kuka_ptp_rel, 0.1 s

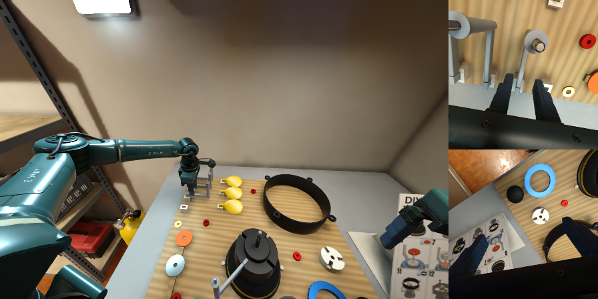R joints 136 63 -123 125 -69 86 -124, 351 -260 293, 0 0 -100, 0 100 0, 110. L joints 84 54 -101 91 -94 75 -37, 484 315 92, -1 2 -100, -96 -27 0, 30. Torso joints 433. Base. Camera 113 32 582, 79 30 -54, 35 -94 0

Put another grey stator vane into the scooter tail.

L: PTP_REL {A1 -0.14, A2 -0.01, A3 0.04, A4 -0.30, A5 0.19, A6 -0.16, A7 -0.15}
